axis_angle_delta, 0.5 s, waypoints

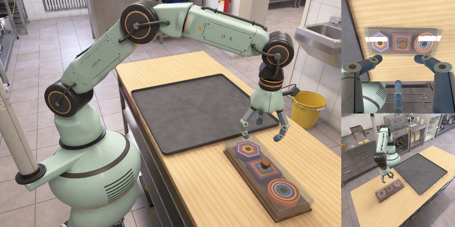R -564 -311 194, 0 -1 -100, -56 83 0, 80, tips 0 -48 146, 42 24 146, -41 24 147. Base. Camera -838 340 705, 58 -59 -56, -72 -70 -1

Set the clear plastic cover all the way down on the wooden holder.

position: 2.0 1.1 1.0; rotation: 0.53 -0.85 0.05 0.4; gripper: 8.0; index: 0.0 0.0 0.0; middle: 0.0 0.0 0.0
base: 0.0 0.0 0.0
